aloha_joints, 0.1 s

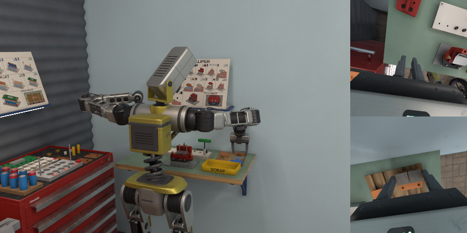R joints 86 36 -104 66 -93 60 -154, 604 -257 26, 25 3 -97, 11 -99 0, 71. L joints 116 78 -102 141 -83 91 -114, 301 263 182, 14 1 -99, 4 -100 0, 17. Torso joints 475. Base. Camera -1371 -723 651, 89 41 -20, 41 -91 -1
[2.028, 1.357, -1.774, 2.465, -1.452, 1.594, -1.996, 0.15, 1.508, 0.630, -1.823, 1.152, -1.616, 1.052, -2.689, 0.65, 0.475, 0.000, 0.000, 0.000]

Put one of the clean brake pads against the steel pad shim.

[2.025, 1.358, -1.777, 2.468, -1.457, 1.591, -1.994, 0.15, 1.560, 0.694, -1.860, 1.321, -1.694, 1.044, -2.461, 0.56, 0.476, 0.000, 0.000, 0.000]
